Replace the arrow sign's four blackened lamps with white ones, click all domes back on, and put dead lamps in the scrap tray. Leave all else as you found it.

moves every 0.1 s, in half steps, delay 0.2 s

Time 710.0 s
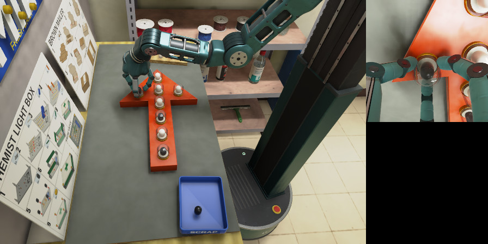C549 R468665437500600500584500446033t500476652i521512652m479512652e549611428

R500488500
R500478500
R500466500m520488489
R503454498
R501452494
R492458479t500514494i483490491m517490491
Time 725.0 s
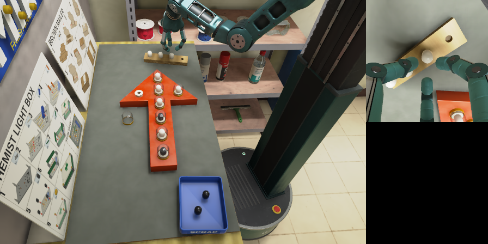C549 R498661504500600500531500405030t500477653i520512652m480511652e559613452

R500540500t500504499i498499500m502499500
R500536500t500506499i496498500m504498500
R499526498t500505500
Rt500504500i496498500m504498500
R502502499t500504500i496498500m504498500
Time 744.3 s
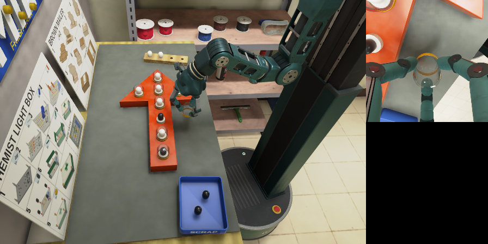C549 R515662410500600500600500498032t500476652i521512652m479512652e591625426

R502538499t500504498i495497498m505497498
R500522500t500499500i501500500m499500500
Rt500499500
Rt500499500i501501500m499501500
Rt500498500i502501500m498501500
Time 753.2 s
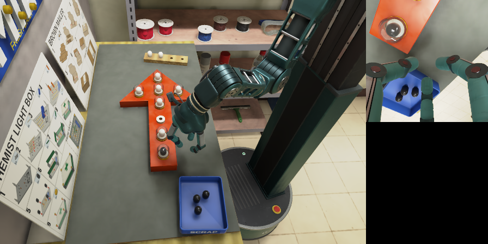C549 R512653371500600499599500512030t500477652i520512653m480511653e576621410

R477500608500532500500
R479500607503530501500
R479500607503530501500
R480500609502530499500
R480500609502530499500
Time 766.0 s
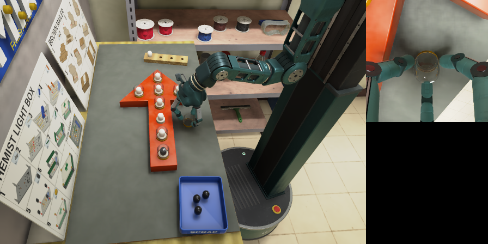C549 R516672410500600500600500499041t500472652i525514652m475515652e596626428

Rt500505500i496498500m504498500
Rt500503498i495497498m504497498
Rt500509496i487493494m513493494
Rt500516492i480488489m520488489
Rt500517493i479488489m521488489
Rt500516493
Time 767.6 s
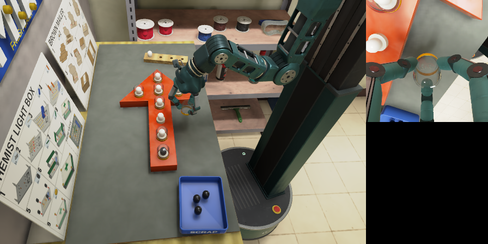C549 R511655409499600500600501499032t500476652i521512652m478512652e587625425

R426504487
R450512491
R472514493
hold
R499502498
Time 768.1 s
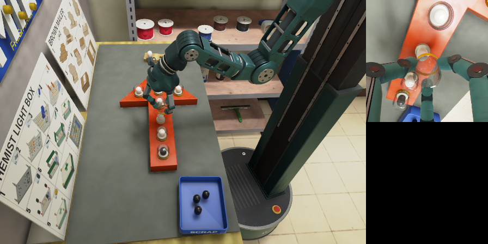C549 R492653405501600500600499499032t500476652i521512652m478512652e568620420

hold
hold
R500512500
R500524500
R500532500
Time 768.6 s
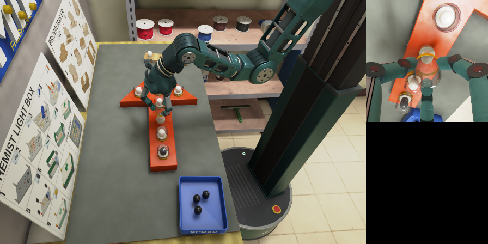C549 R490654405500600500600500499032t500476652i521512652m478512652e568620420

R500534500
R500528500
R500518500
R500514500
R500512500
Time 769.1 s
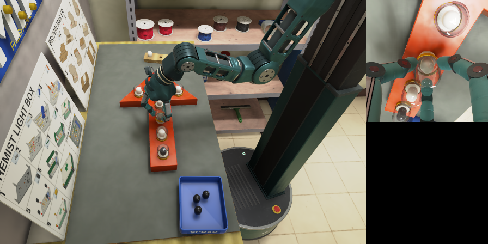C549 R490662405500600500600500499032t500476652i521512652m478512652e570621421

hold
R500502500
hold
hold
R500506500t500519491i476486486m524486487
R500514500t500523488i471483481m529483482
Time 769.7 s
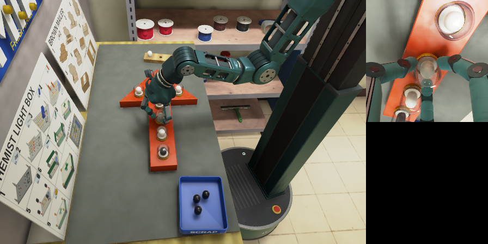C549 R490664405500600500600500499032t500476652i521512652m478512652e570621421

R500516500t500524487i470483480m530483481
R500522500
R500528500t500523488
R502532499
R502532499
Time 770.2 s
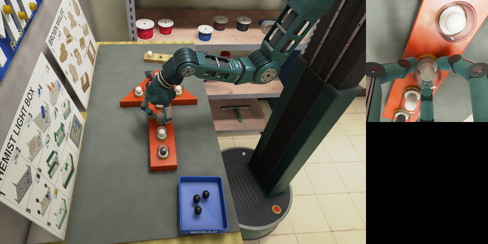C549 R490666405499600500600501499031t500477651i521512651m479512651e571621421

hold
hold
R500514500t500512495i484491493m516491493
R500502500t500499500i499500500m501500500
R500500500i501500500m499500500
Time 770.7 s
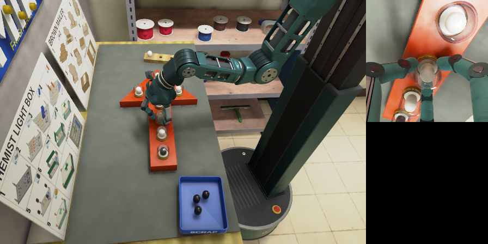C549 R490666405499600500600501499032t500477651i521512651m479512651e571621421

Rt500499500i501500500m499500500
Rt500498500i501500500m499500500
Rt500498500i501501500m499501500
R500500500t500498500i502501500m498501500
R499490498i501501500
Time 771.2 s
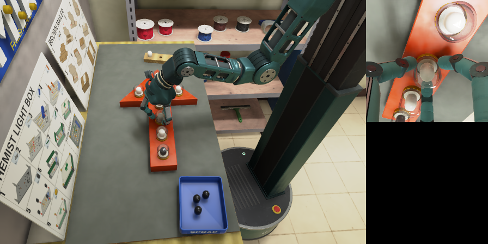C549 R490666405500600500600500499037t500474651i523513651m477514651e571621421

R499478498t500499500
R501464497t500498500i501501500m499501500
R501456494t500497501i502501501m498501501
R501458476500502500500t500497501i502501501
R504466453i502501501
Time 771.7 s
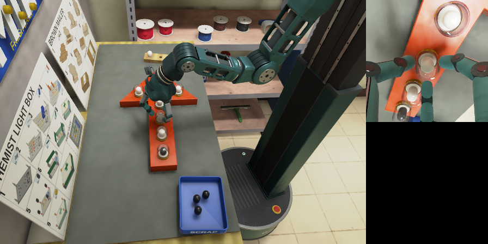C549 R490660404500600500600500499042t500471651i525514651m475515652e570621421

R507480430500502500500
R509490415500504500500
R509496408
R510498409499504498500t500499500
R509500419499504498500
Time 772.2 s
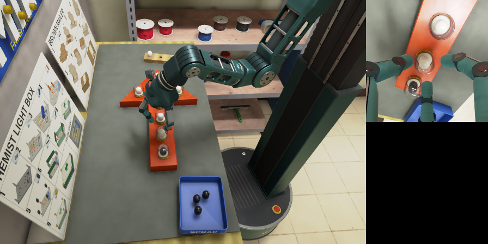C549 R492653387500600500600500496045t500469652i527515652m473515652e566619414

R507500435500504500500
R505500455
R504500472
R502500487
hold
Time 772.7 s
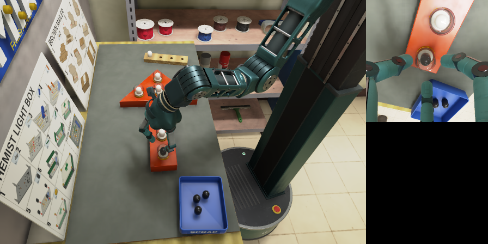C549 R494653369500600500600500493046t500468652i527516652m473515652e563615405

hold
hold
hold
R500512500
R500524500
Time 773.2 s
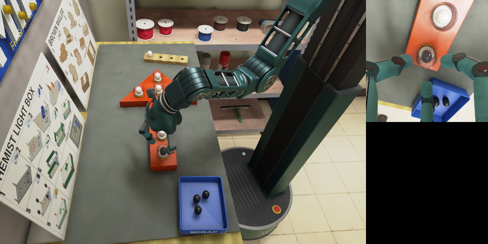C549 R494653369500600500600500493046t500468652i527516652m473515652e563615404

R500538500
R498548501t500502500i498499500m502499500
R500544500t500504500i496498500m504498500
R501530502t500504500
R500514500t500504500i496498500m504498500
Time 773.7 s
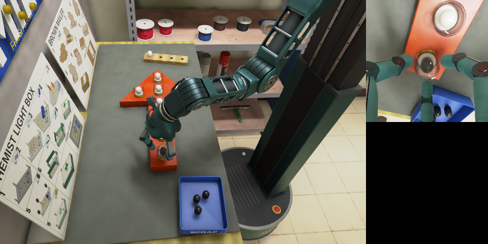C549 R494662369500600500600500493044t500469652i526515652m474515652e564616405

R500504500t500504500i496498500m504498500
Rt500504500i496498500m501500500
Rt500501500i499499499m502499499
Rt500506498i491495496m510494496
Rt500512495i485491492m517490492
hold
Rm515491493
R500498500
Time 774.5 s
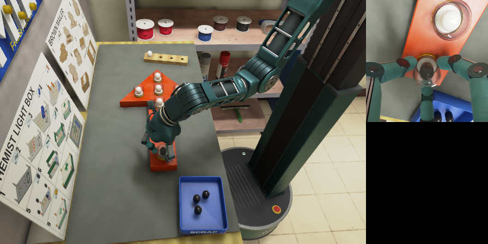C549 R494665369500600500600500493033t500475652i521512652m479512652e565616405

R500494500
R500488500
R500478500t500512495i485491493m516491492
R500466500t500514494i483490491m518489490
R503460501t500511496i486492494m515491493
R506452501
R519458505
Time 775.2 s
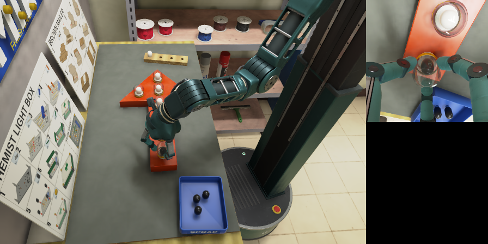C549 R494661368500600500600500493032t500475652i521512652m479512652e565616405

R540470508
R565484514500502500500t500512495i485491493
R583496517t500513494i484491492m517490492
R583518517502502499500t500514494i482489491m519489491
R568540515501502497500t500516493i480488489m521488489
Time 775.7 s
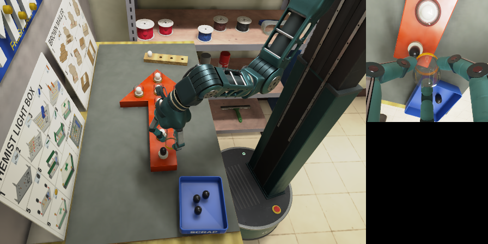C549 R502652370499600500600501493033t500475652i521512652m479512652e569618407

R547564508t500513494i483490491m518490491
R529580506t500510496i486492494m515491493
R514574503
R506558501t500508497i489494496m511493495
R503538501t500503499i496498499m504498499
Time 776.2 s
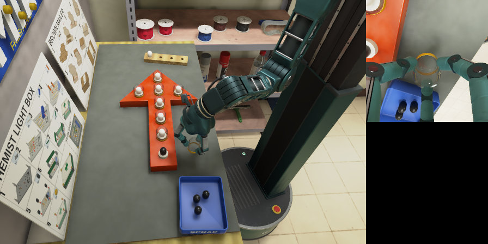C549 R519664374500600500600500491032t500475652i521512652m479512652e583624415

R500520500t500499500i500500499m499500500
R498508501t500499500i501500500
Rt500498500i501501500m499501500
R500500500t500498500i502501500m498501500
Rt500496500i503502500m497502500
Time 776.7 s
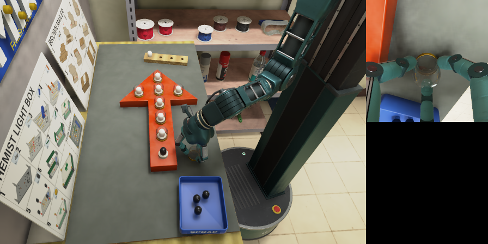C549 R520674374500600500600500491036t500473652i523513652m477513652e585624417

Rt500497500i503502500m496502500
Ri503502500
R500498500t500499500
R500488500
R500476500
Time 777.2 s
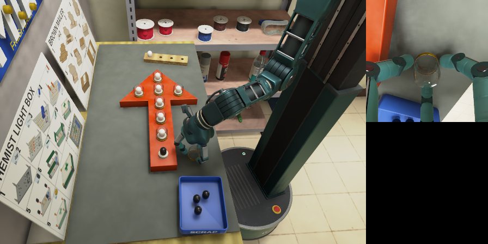C549 R520674374500600500600500491045t500469652i526515652m473515653e585624417

R497454499
R494436499t500502500i498499500m503499500
R479432496t500504500i496498500m504497500
R460438492t500504500
R435456486t500504500i496498500m504497500
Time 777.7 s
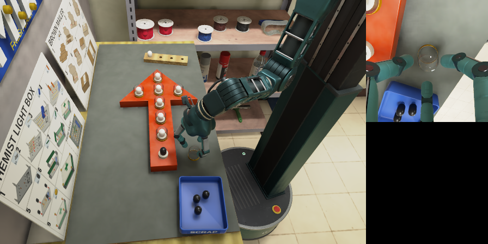C549 R518660373500600499600500491042t500471652i525515652m475515653e582623414

R419476482500498500500t500504500i496498500m504498500
R420492484t500502500i497498499m503498499
R429502487t500507497i490494496m510494495
R450506491501498502500t500501500i498499500m502499499
R471506494t500506498i493496497m508495497
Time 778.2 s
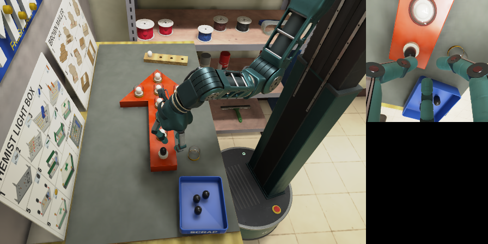C549 R500654370501600500600499492031t500476652i521512652m480512652e569618407

R489504497t500498502i504502503m496503503
R497502499i504502502
hold
hold
R500508500
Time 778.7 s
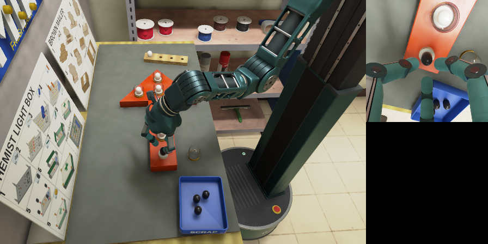C549 R494655369500600500600500493027t500477652i519511652m481511652e564615404

R500518500
R502532499
R500538500t500503500i498499500m503498500
R500534500t500505500i496498500m505497500
R500524500t500505500
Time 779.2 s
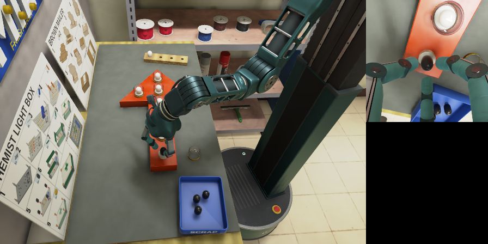C549 R494661368500600500600500493029t500477653i520512652m480511653e564616405

R500512500t500505500i496497500m505497500
Rt500505500i496497500m505497500
Rt500501500i496497500m501500500
Rt500504498i496497498m506497497
Rt500510495i488493493m514492492
Rt500514493i485491490m517490489
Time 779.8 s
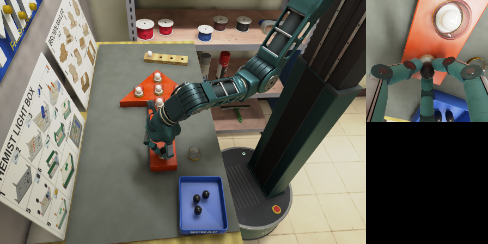C549 R494665368500600500600500493018t500483653i515509653m485509654e565616405

Ri486492491m517490490
Rt500512494i486492492m516491491
hold
hold
R501498502
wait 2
R501492502
R501486502
R500476500t500513493i485491491m517490490
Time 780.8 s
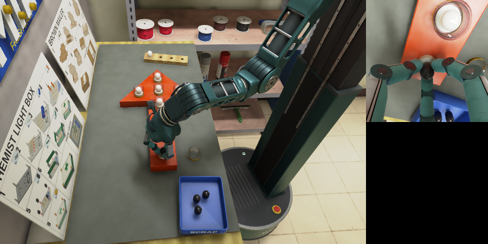C549 R494665369500600500600500493016t500484652i514508652m486508652e565616405

R500462500t500515492i483490489m519488488
R505454497t500513494i485491491m517490490
R512450488499496498500t500512495i487492493m515490491
R523456465499488498500m515490491
R537470442502480499500t500512494m515490491
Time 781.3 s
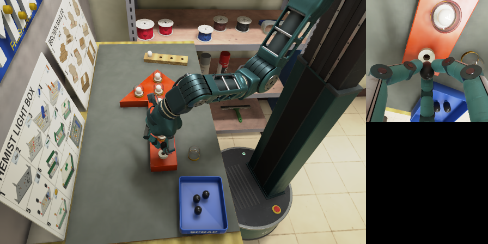C549 R495655367500600499600500494015t500484652i514508652m486508653e564615404

R549484423502476499500
R557492413500472500500
R561498411500470500500
R561500411500470500500
R561502411499470498500
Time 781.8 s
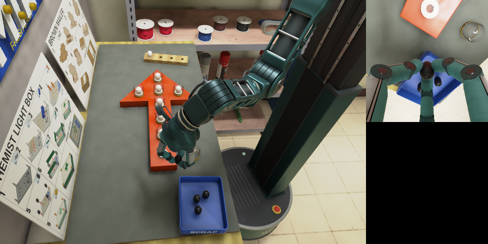C549 R507650349500600500599500515016t500484652i514508652m486508653e567615398

R557506413499472498500
R554520420500474500500t500513493i485491491m516489490
R548536429498476501500t500512494i486492492m515490491
R534558451497484499500t500514493i484491491m517489489
R518572472497490499500t500515492i482489489m519487487
